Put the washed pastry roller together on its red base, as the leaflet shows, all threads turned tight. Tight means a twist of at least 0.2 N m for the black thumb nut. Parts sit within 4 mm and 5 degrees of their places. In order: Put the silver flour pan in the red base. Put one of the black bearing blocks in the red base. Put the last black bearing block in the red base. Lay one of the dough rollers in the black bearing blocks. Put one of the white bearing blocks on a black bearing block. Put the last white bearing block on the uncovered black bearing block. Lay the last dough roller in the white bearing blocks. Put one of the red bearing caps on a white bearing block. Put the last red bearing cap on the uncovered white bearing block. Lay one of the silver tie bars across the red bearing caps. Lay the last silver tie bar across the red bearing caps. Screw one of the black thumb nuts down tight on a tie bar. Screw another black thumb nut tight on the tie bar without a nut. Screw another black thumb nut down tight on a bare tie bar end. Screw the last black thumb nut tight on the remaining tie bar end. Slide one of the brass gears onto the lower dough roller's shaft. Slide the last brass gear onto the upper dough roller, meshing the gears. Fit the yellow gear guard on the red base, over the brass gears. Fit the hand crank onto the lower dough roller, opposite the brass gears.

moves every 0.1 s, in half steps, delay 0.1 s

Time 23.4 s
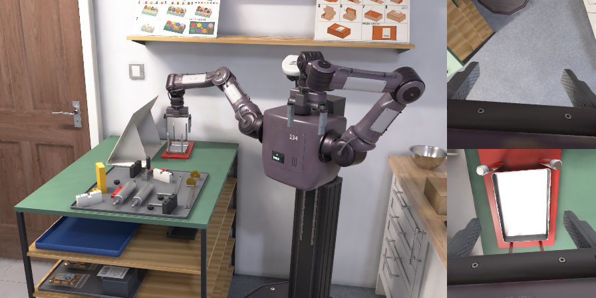C520 R437670798500600501600500499110e498592751 L566604593500600500570500429110e641566591

R497458410497480499500e528452478
R498466399499480498500e530462483
R495474398500478500500
R497480398498478501500
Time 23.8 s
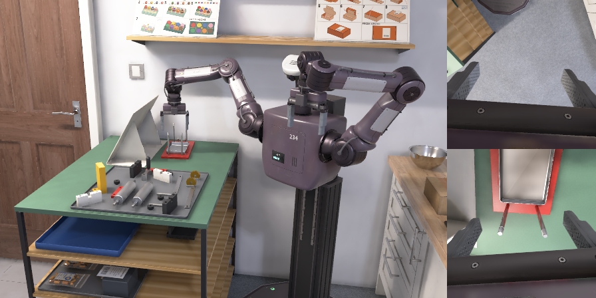C520 R436662778500600501599500514110e505582747 L566604593500600500570500429110e641566591

R499486397498478501500
R501490396498478501500
R500494394498478501500
R502496394500478500500
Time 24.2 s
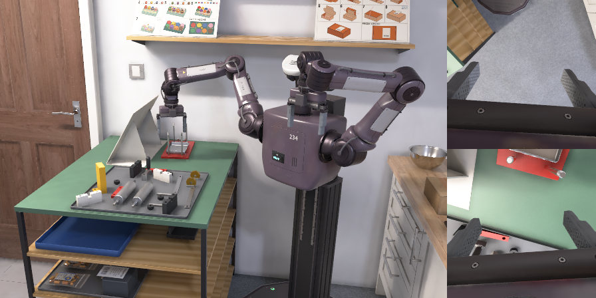C520 R435659754499600500595500531110e510578746 L566604593500600500570500429110e641566591

R505498395500478500500
R505500397497478499500
R507502396497478499500
R509504396498478501500
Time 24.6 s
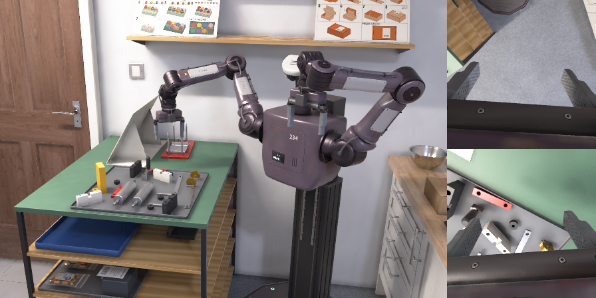C520 R436659731500600500589500546110e510577745 L566604593500600500570500429110e641566591

R509504396500478500500
R511504395500476500500
R514506396498476501500
R515508396498478501500
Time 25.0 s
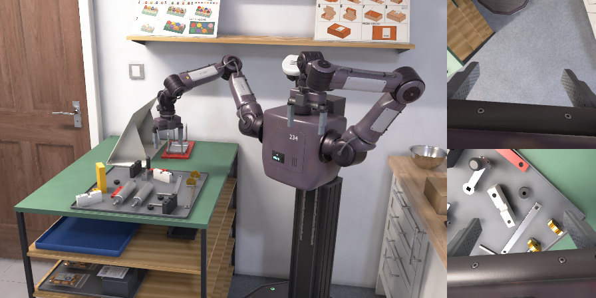C520 R438660707500600501579500562110e504577743 L566604593500600500570500429110e641566591

R515508396498478501500
R516510397497478499500e458496463
R516510397499478498500e452500459
R518510397500478500500
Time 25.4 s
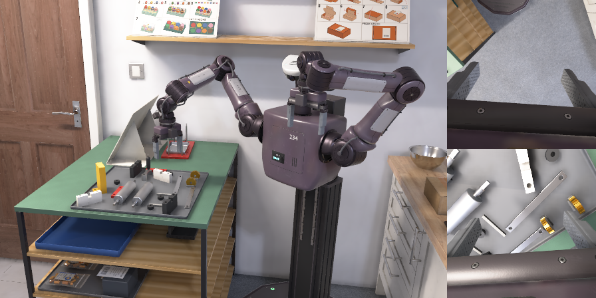C520 R441663684500600501567500574110e496577737 L566604593500600500570500429110e641566591

R518512397498478501500
R519514399498476501500
R521514398498476501500e457500434
R520516396498478501500e449514435
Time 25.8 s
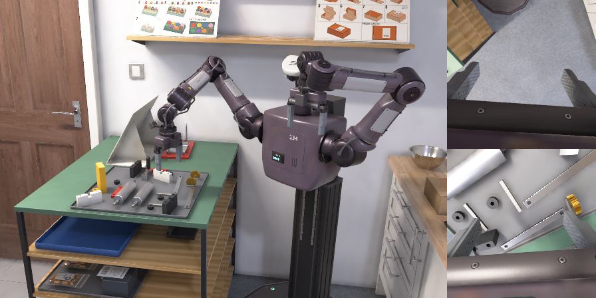C520 R445666661500600501553499585110e486576724 L566604593500600500570500429110e641566591

R517518399498478501500e447522431
R517520406498478501500e453522429
R517520412498480501500e463518428
R513516426498484501500e470520436
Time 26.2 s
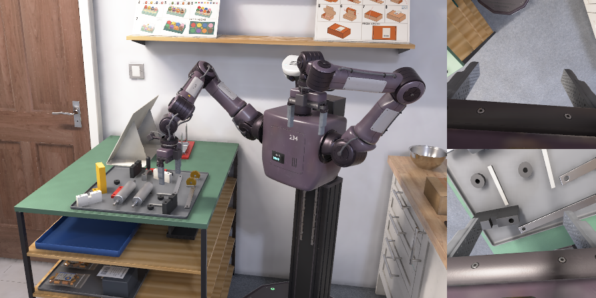C520 R449671639500600500538500593110e476580709 L566604593500600500570500429110e641566591

R511514444499488498500e476520449
R507510464500492500500e486514465
R505506477498494501500e491510480
R503502491e495506491
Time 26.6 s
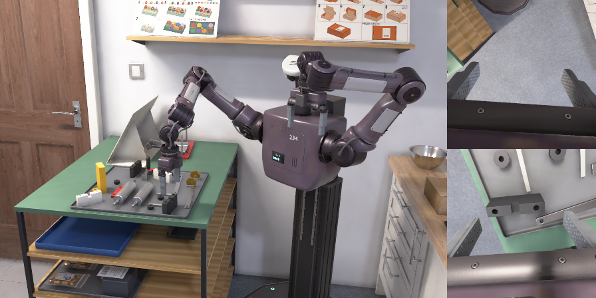C520 R450674627500600501530499595110e471583698 L566605593500600500570500429110e641566591

hold
hold
hold
R499506498
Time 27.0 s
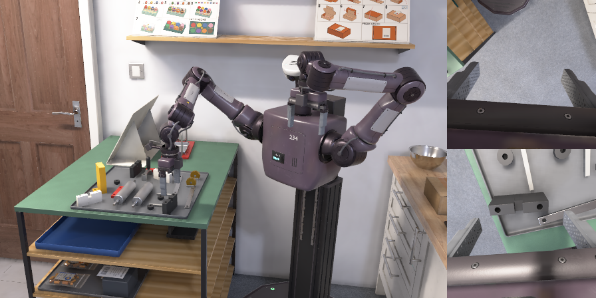C520 R450674627500600500529500596110e470584697 L566604593500600500570500429110e641566591

R497516497
R496528499500502500500
R497538499
R500540500
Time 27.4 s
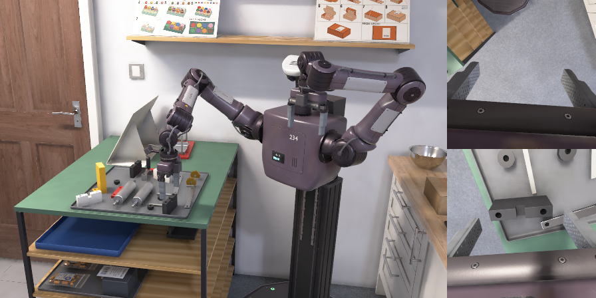C520 R449679626500600500530500595110e469586696 L566604593500600500570500429110e641566591

R503534501e483524493
R503524501e482526498
R501514502500500500460e489520498
R501508502500500500460e495512497
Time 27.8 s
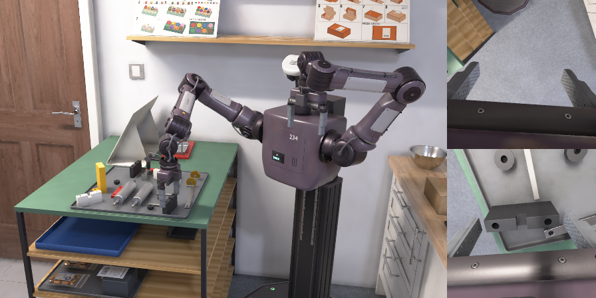C520 R449686626500600500530500595110e466590695 L566604593500600500570500429110e641566591

R502504499500500500460e497506497
hold
R503500501501500502460
R501498502501500502490
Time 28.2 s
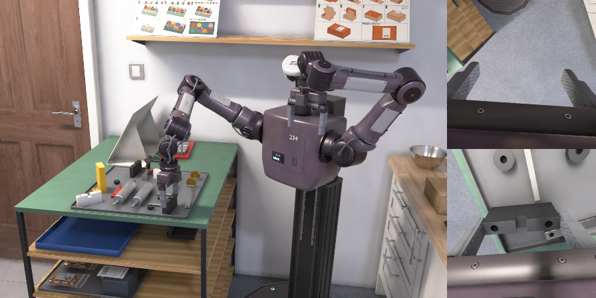C520 R449687626500600500530500595096e465592695 L566604593500600500570500429110e641566591

R501498502500500500490
R501500502498500501490
hold
R503500501500500500500
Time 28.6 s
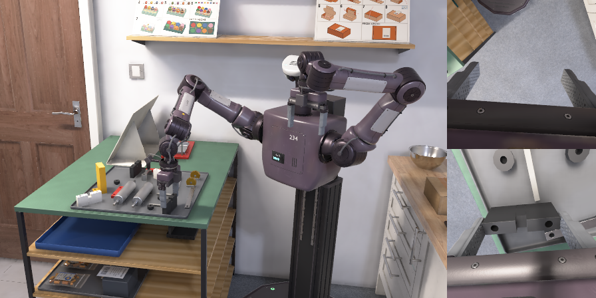C520 R449687626500600500530500595096e465592695 L566604593500600500570500429110e641566591

hold
hold
R503488501
R503474501
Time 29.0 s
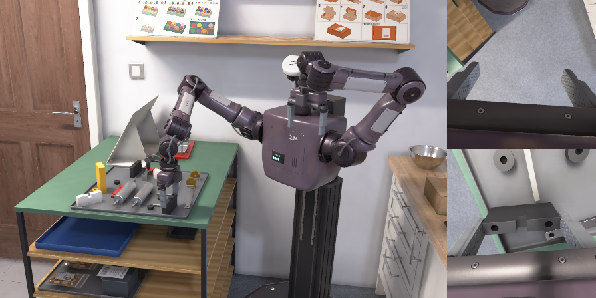C520 R449687626500600500530500595096e465592695 L566604593500600500570500429110e641566591

R500460506
R499452515
R499452528
R496458539
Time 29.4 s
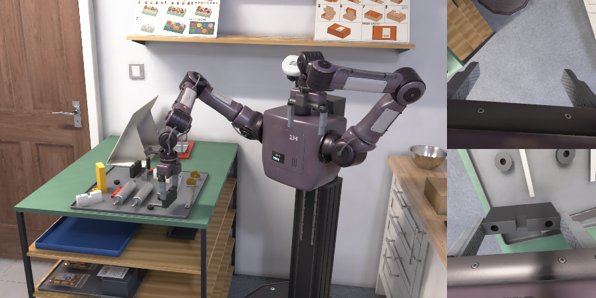C520 R449678628500600500530500595096e467589698 L566604593500600500570500429110e641566591

R494466551500506500500
R491470562500514500500e519486549
R488472578500520500500e534474556
R488472590500522500500e544470561
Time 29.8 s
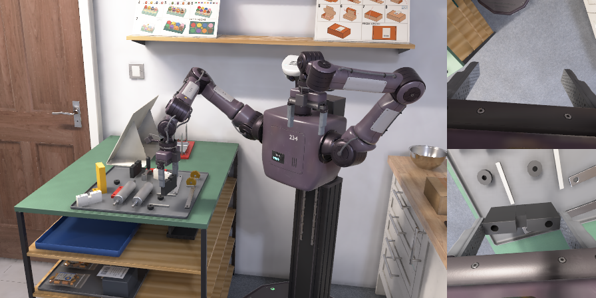C520 R447671640500600499537501593096e470586709 L566604593500600500570500429110e641566591

R487474599502524499500e547476564
R488478601502526499500e546482562
R488484601502526499500e550480555
R486484602503526501500e553484550
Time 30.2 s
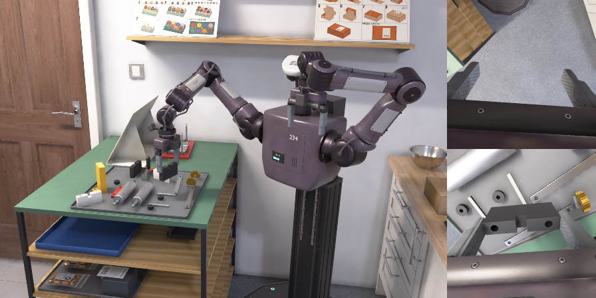C520 R444666662500600499554500584096e480582724 L566604593500600500570500429110e641566591

R486484602503528501500e548494549
R488484601503528501500e551490540
R488484603501528502500e551488533
R488484603501528502500e546494531
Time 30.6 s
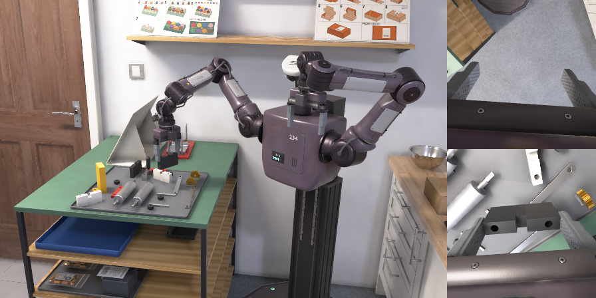C520 R440663685500600500570500571096e492580736 L566604593500600500570500429110e641566591

R488484601502528499500
R488482603502528499500
R488482603503528501500
R490482601503528501500
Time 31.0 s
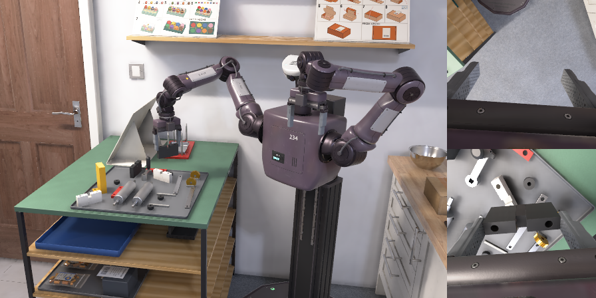C520 R437660708500600499584500554096e502579743 L566604593500600500570500429110e641566591

R492480602502530499500
R492480602500530500500
R492478600501528502500
R492478600503528501500
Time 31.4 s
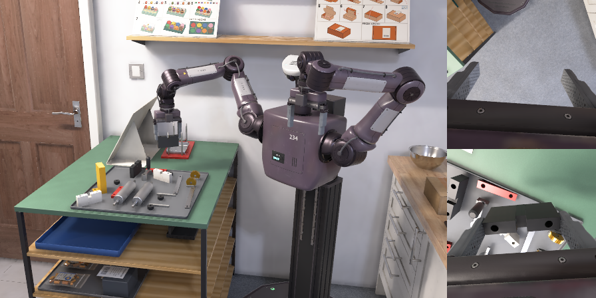C520 R434657730500600499594500534096e507579745 L566604593500600500570500429110e641566591

R492478600502528499500e498484482
R493478597502528499500e493478473
R496476594503528501500e487488479
R498476587501526502500e481498487 L504500499
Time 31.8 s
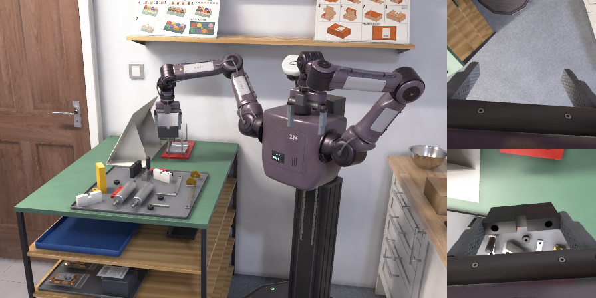C520 R432652753500600500599500513096e507575742 L566604593500600500570500429110e641566591

R500480574500520500500
R500484557502516499500
R501488535503510501500e487494486
R503490520501506502500e494492487
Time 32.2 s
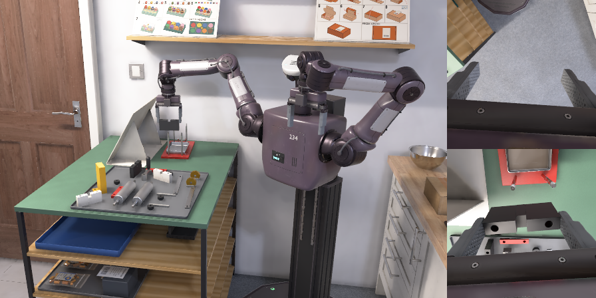C520 R431649768500600500600500498096e503575739 L566604593500600500570500429110e641566591

R503492509e496496493
hold
hold
hold
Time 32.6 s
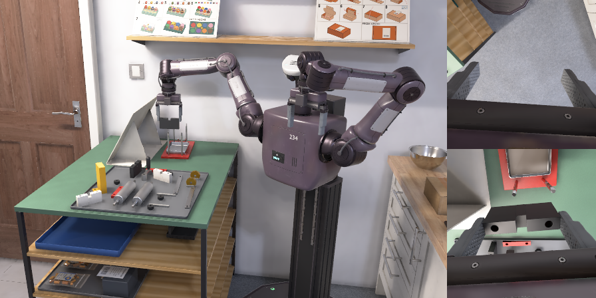C520 R431648770500600500600500496096e502574737 L566604593500600500570500429110e641566591

R504498499
R506498500
R513500506
R522504514
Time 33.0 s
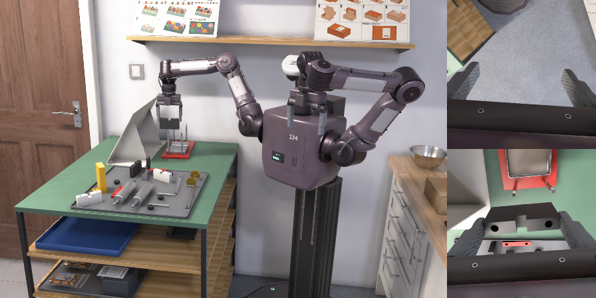C520 R431648770500600500600500496096e503574738 L566604593500600500570500429110e641566591

R528512520
R529518522499500498500
R520520514
R508520506
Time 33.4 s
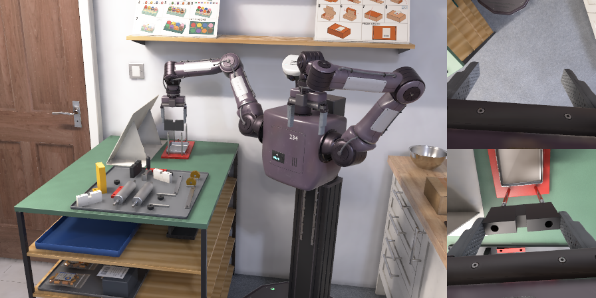C520 R436652774500600500600500496096e506575741 L566604593500600500570500429110e641566591

R504518501
R504514499
hold
hold
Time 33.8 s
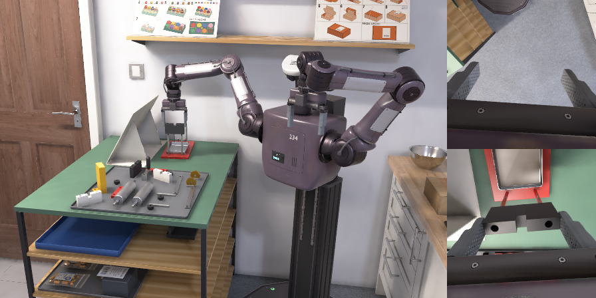C520 R437656774501600500600499496096e507577743 L566604593500600500570500429110e641566591

hold
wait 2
R502504499
R502510499
R504512501
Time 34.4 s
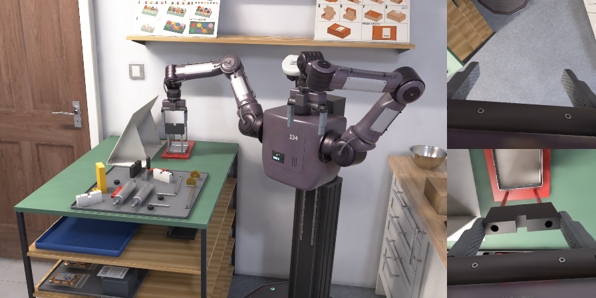C520 R437656774501600500600499496096e507577743 L566604593500600500570500429110e641566591

R504508501
R504504499
hold
hold
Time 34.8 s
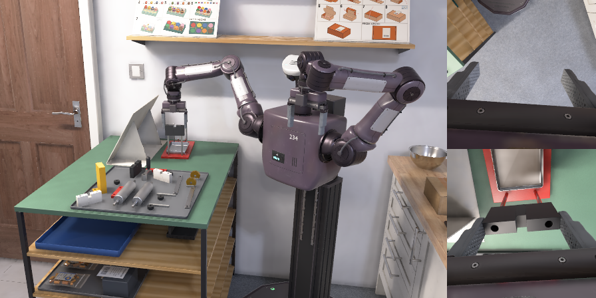C520 R437658774501600500600499496096e507578744 L566604593500600500570500429110e641566591

R502504499503500497500
R501504497506500494500
R503502497506500500500
R506502498503500509500
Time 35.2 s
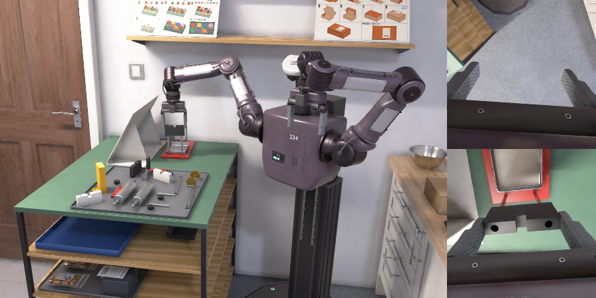C520 R437658774503600503600497496096e505577742 L566604593500600500570500429110e641566591

R506502500498500513500
R506500504492500509500
R503496503489500504500
R503498503491500499500
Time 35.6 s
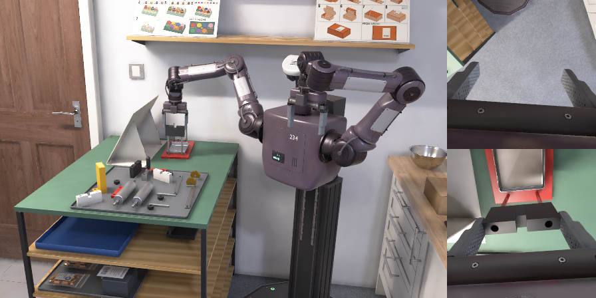C520 R437658774497600501600503496096e511578746 L566604593500600500570500429110e641566591

R501496502494500494500
R498496501497500491500
R498498501503500491500
R501498497506500494500
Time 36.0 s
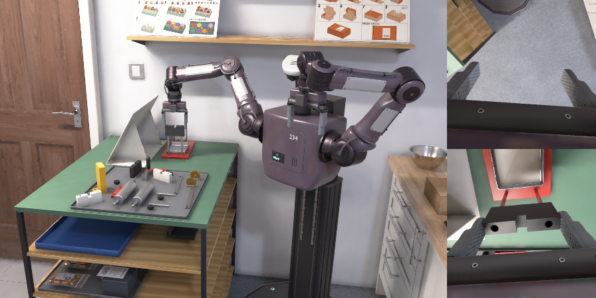C520 R437658775501600496600499496096e506579744 L566604593500600500570500429110e641566591

R504498499507500502500
R506498498505500509500
hold
R504498501
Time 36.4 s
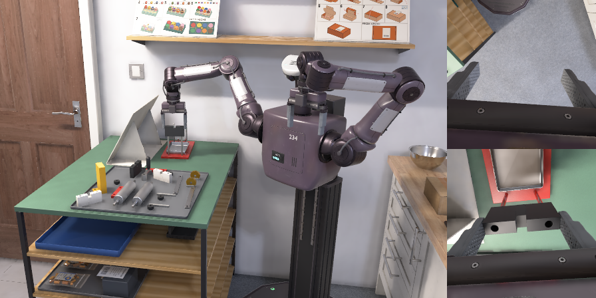C520 R437659774501600500600499496096e507578744 L566604593500600500570500429110e641566591

hold
hold
R502508499
R504520501
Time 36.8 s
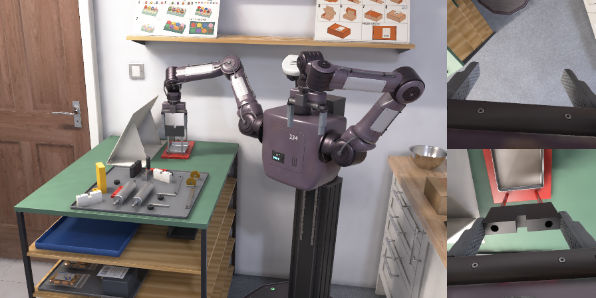C520 R437659774500600500600500496096e507578744 L566604593500600500570500429110e641566591

R504542501
R504560501
R503570501
R502570499
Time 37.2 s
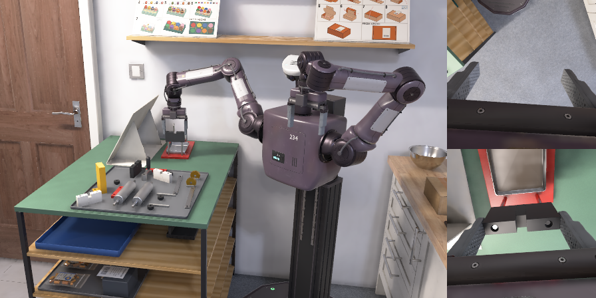C520 R437668774500600500600500496096e507582748 L566604593500600500570500429110e641566591

R502558499
R504542501
R504526501
R504516501500500500511
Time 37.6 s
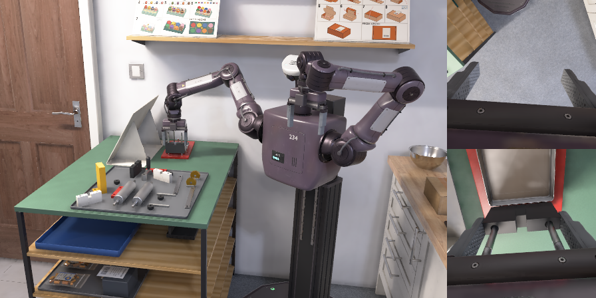C520 R437682774500600500600500496096e506588753 L566604593500600500570500429110e641566591

R502508499
R502502499
hold
hold
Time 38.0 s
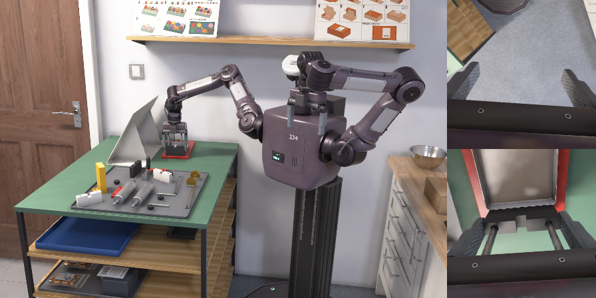C520 R437684774500600500600500496101e506589753 L566604593500600500570500429110e641566591

hold
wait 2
R503488501
R502476499
R503468495
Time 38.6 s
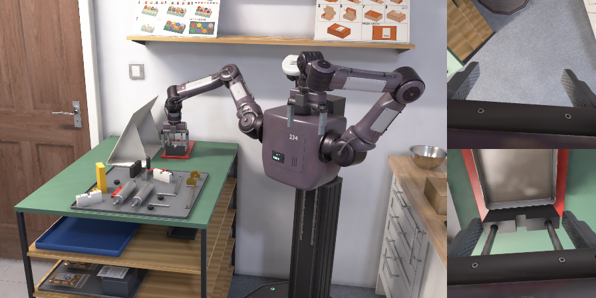C520 R437684774501600500600499496107e506589753 L566604593500600500570500429110e641566591

R503466491
R503468484500498500500
R501472477500494500500
R500472462500488500500
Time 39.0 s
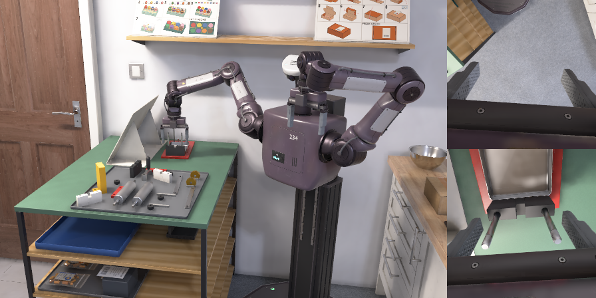C520 R437677772500600500600500496107e507585751 L566604593500600500570500429110e641566591

R499468448500480500503
R494464432498472501500
R492464420498468501500
R491470417500464500500
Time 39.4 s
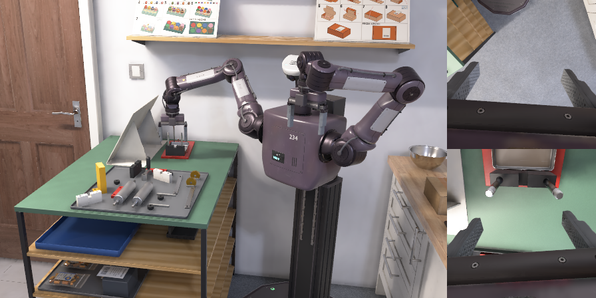C520 R436670761500600500599500511107e509581748 L566604593500600500570500429110e641566591

R487474418500464500500
R483476424498464501500
R482480428498464501500e478498486
R480482433500464500500e472506493
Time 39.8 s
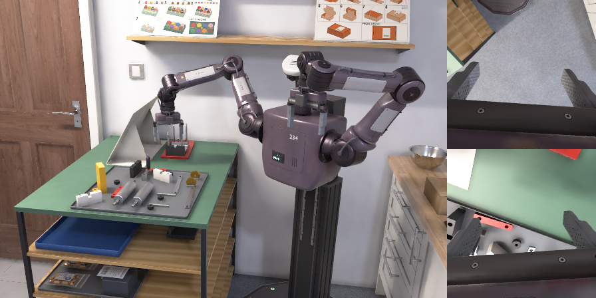C520 R432664743500600500592500538110e507577744 L566604593500600500570500429110e641566591

R477484438500466500500
R473486446498466501500
R471490451498464501500
R466490456500464500500
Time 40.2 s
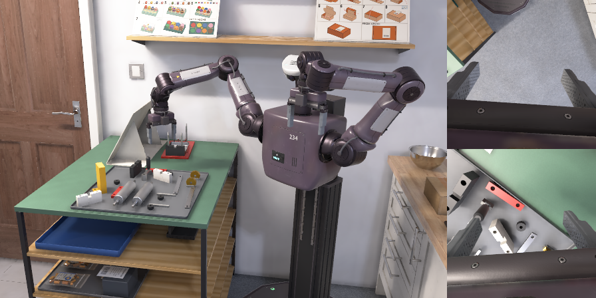C520 R427661729500600500579500562110e501577740 L566604593500600500570500429110e641566591

R463492464500466500500
R460496469498464501500
R459500474499464503500e463506470
R457504479501466502500e459514474
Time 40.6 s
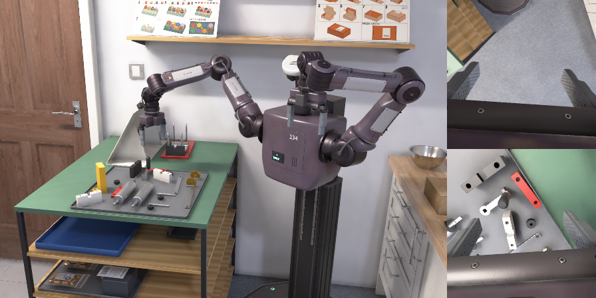C520 R418660720501600500558500581110e493576732 L566604593500600500570500429110e641566591

R456510483500466500500e456514469
R456518488498466501500
R457524491499468503500
R465528495501474502500
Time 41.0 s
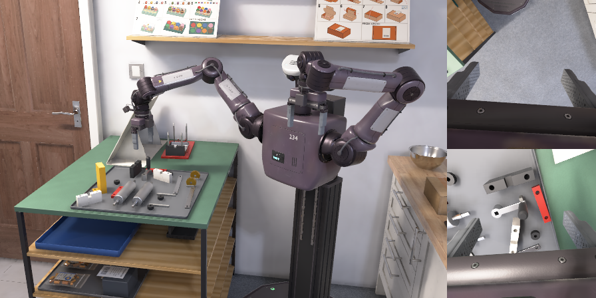C520 R407662716500600500534500594110e484579725 L566604593500600500570500429110e641566591

R472530499501480502500
R479530501501488502500
R485528501
R492522501
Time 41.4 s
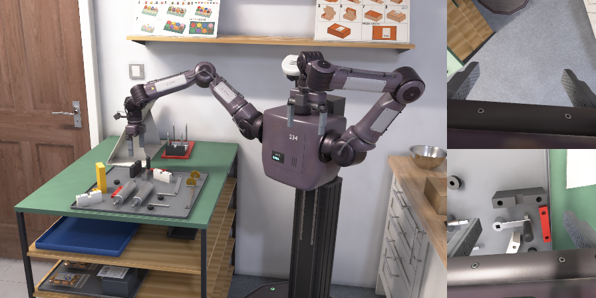C520 R400670715500600500519500598110e477583721 L566604593500600500570500429110e641566591

R497516499498500501500
R500508500
hold
hold
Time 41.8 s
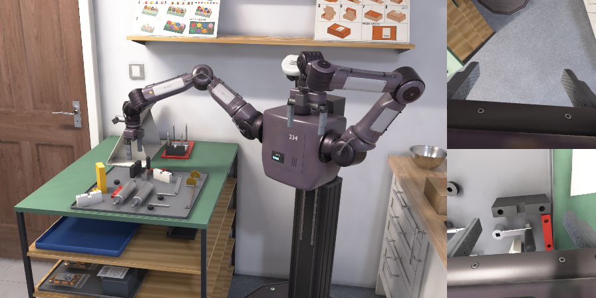C520 R398674715500600500519500598110e475585721 L566604593500600500570500429110e641566591

hold
hold
R506504498
R506514498
R504528499
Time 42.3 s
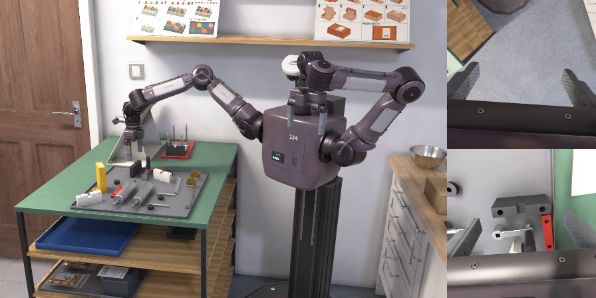C520 R399675715500600500519500598110e475585721 L566604593500600500570500429110e641566591

R504540499502500499500
R504540499
R504532501
R504520499
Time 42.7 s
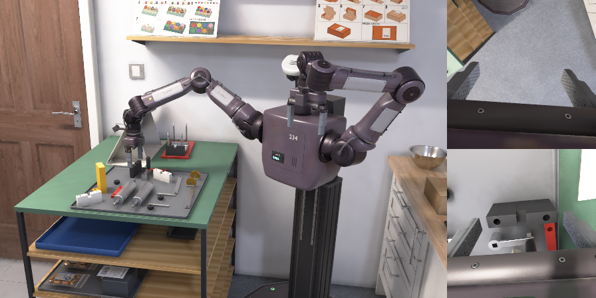C520 R399684715501600500519500598110e473589722 L566604593500600500570500429110e641566591

R504512499501500502460
R504508501501500502460
R503504501500500500460
R503500501500500500460
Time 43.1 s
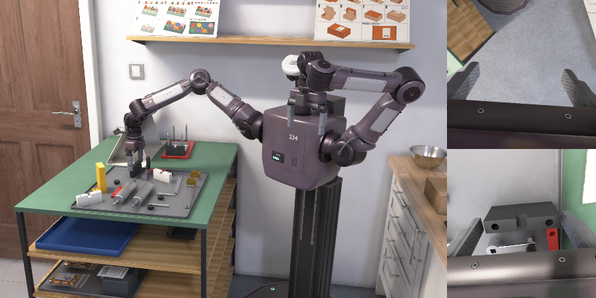C520 R399687715500600501519499598098e473590723 L566604593500600500570500429110e641566591

R502498499500500500490
R502498499500500500490
R502498499500500500490
hold
hold
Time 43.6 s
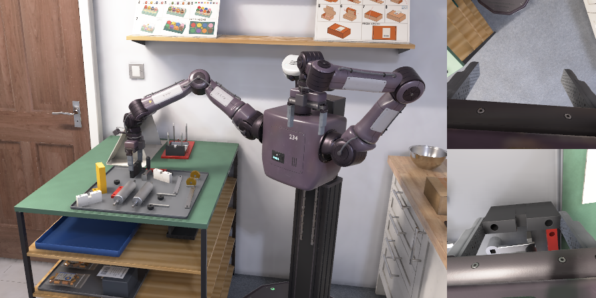C520 R399687715501600500519499598096e472591723 L566604593500600500570500429110e641566591

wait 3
R503486501
R503472501
R504454501499502503500
R507438502500504500500
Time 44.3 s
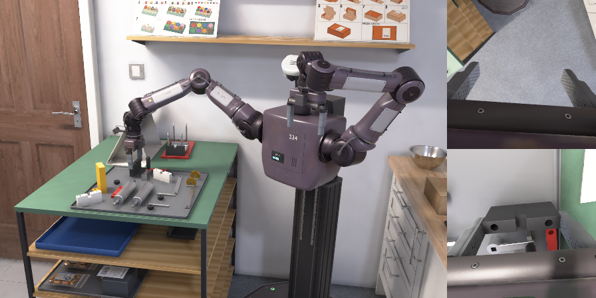C520 R399684715500600500519499598096e473589723 L566604593500600500570500429110e641566591

R514420510500512500500
R521412518500522500500
R532416532500528500500
R541424545500532500500
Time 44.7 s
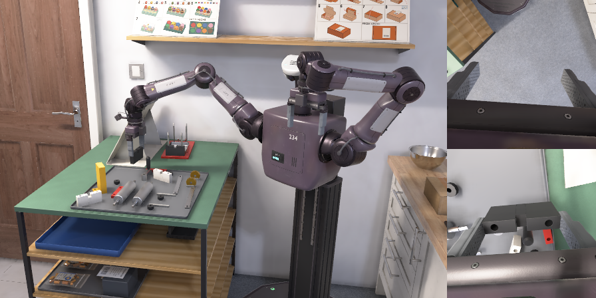C520 R401668717500600500528500596096e479582723 L566604593500600500570500429110e641566591

R546440556500536500500
R551454563500536500500
R550464567501536497500
R550472572501536497500
